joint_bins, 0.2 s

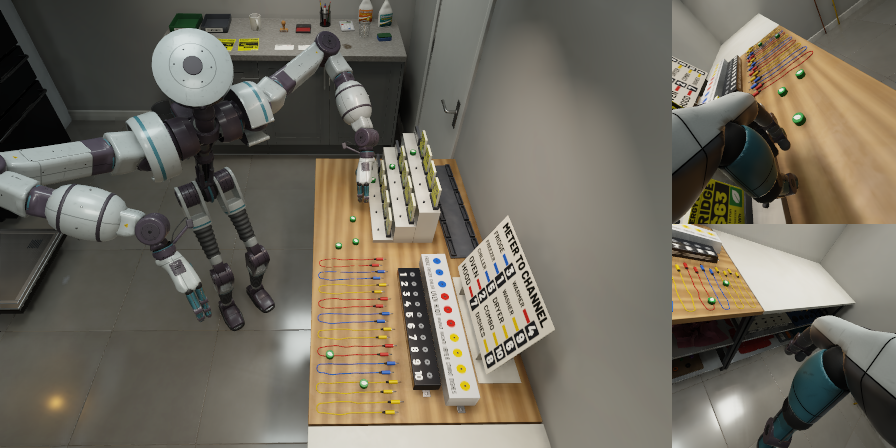R joints -4 115 22 135 64 -52 72, 578 -308 1098, 0 0 -100, 100 0 0, 119, tips 21 -14 152, 30 130 154, 6 130 155. L joints 86 115 -97 126 114 -25 -50, 364 532 909, 4 0 -100, -81 58 -3, 37, tips 22 -29 153, 30 -87 155, 6 -87 155. Torso joints 485. Base. Camera 1394 -394 2194, -54 41 -73, 59 81 1

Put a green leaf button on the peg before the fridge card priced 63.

128 128 128 128 128 128 128 255 128 128 128 128 128 128 128 128 128 109 113 145 136 87 139 181 79 128 128 128 128 128 128 128 128 128 128 128 128 128
